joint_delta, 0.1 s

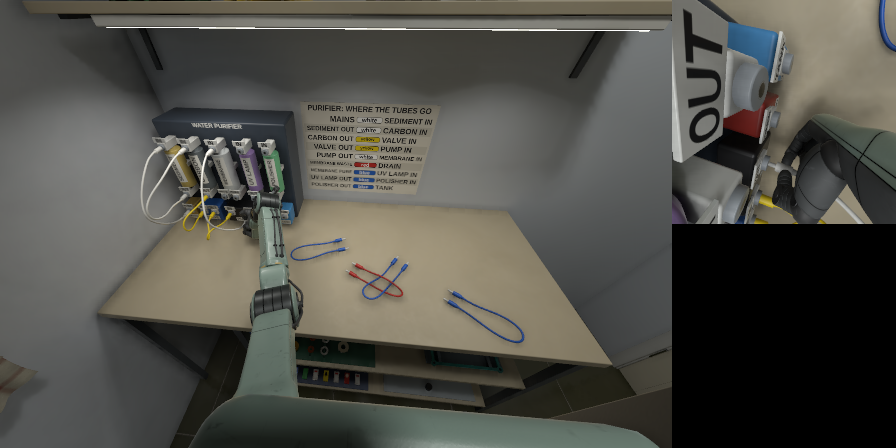R joints 72 51 53 26 -75 133, 454 -753 61, 87 -43 -25, -24 7 -97, 0, tips 21 42 127, 25 67 130, 8 54 76, -13 52 68. Torso joints 504. Base. Head -86 43. Camera 36 -82 690, 5 -73 -68, -100 -7 0

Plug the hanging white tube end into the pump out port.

R505514475504509491500t506525486i506476482m500500500r500500500 B500500500
